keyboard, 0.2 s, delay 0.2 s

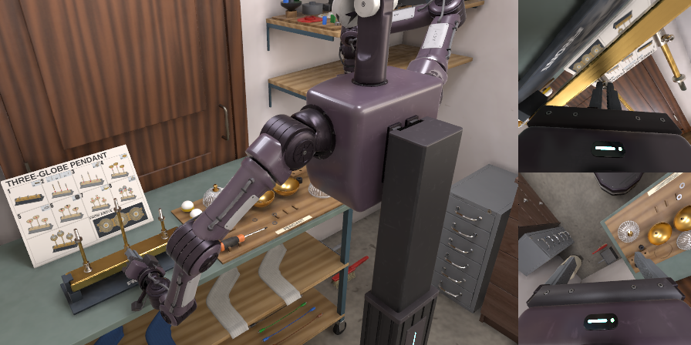R 319 568 1465, 7 100 -3, -99 6 -13, 110. L -423 838 1009, -59 0 81, -57 -70 -42, 8. Base. Camera 933, -2 49 87, 100 4 0

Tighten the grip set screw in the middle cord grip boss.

L> k13 j18 x8
